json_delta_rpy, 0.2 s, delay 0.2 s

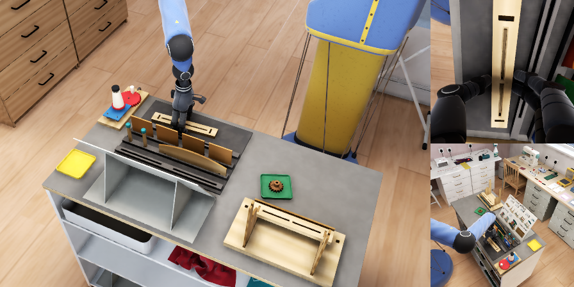R 667 -473 878, 0 0 -100, 99 11 0, 42, tips 0 -33 176, 15 32 178, -15 30 178. Base. Camera 1704 128 2095, -61 -27 -74, -44 90 3

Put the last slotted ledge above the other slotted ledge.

{"arm": {"grip": 0.24, "thumb": {"thumb_x": 0.0, "thumb_y": -0.1, "thumb_z": -0.6}, "index": {"index_x": 0.0, "index_y": 0.6, "index_z": -0.5}, "middle": {"middle_x": 0.0, "middle_y": -3.6, "middle_z": -1.4}}}
